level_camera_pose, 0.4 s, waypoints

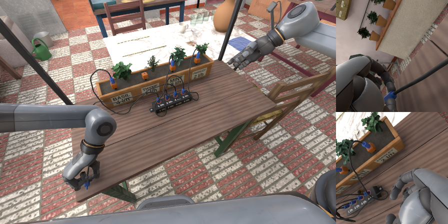R 255 326 481, -81 38 -45, 4 79 61, 13, tips 17 26 107, 26 67 109, 6 44 75, -13 40 66. L -270 513 88, 12 89 -44, 84 15 52, 1, tips 16 -32 107, 25 -56 109, 6 -44 68, -13 -40 60. Base. Camera 1331, 0 80 60, 100 0 0
R564581370419538455504579561013t500500500i500500500m500500500r500500500 L433628272512589456584515552001t500500500i500500500m500500500r500500500 B500500500

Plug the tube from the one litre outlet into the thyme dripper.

L437614282508596473584508553000t502497499i500504498m500499497r500499498
